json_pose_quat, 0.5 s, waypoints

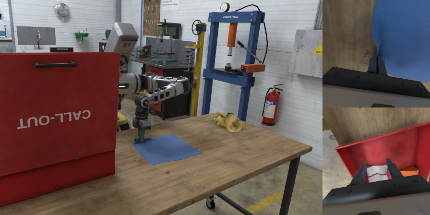R 318 -320 166, 21 -3 -98, 98 2 21, 57. L 385 -5 18, 1 0 -100, 100 2 1, 3. Base. Camera 1470 -650 573, -78 55 -28, 56 83 5
{"right": {"position": [0.318, -0.320, 0.166], "rotation": [0.086, 0.697, 0.709, 0.061], "gripper": 0.057}, "left": {"position": [0.385, -0.005, 0.018], "rotation": [0.001, 0.702, 0.712, 0.003], "gripper": 0.003}, "base": [0.000, 0.000, 0.000]}

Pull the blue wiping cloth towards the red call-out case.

{"left": {"position": [0.337, -0.057, 0.018], "rotation": [0.001, 0.702, 0.712, 0.001], "gripper": 0.000}, "base": [0.000, 0.000, 0.001]}
